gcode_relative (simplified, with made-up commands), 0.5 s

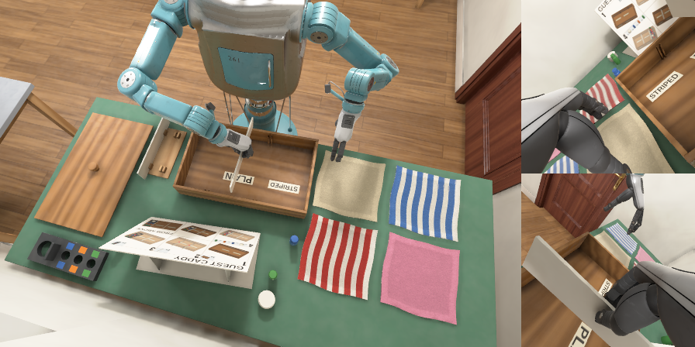R 452 50 167, -1 -1 -100, 2 100 -1, 0, tips 15 39 123, 19 54 125, 5 54 125. L 364 363 180, 0 0 -100, -100 0 0, 96, tips 15 12 123, 21 -106 124, 4 -106 125. Base. Camera 862 242 1063, -36 -12 -93, -21 98 -4

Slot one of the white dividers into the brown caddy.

T1 G91 G1 X2.3 Y61.5 Z-8.4 A0.1 B-0.3 C0.6 S0.0
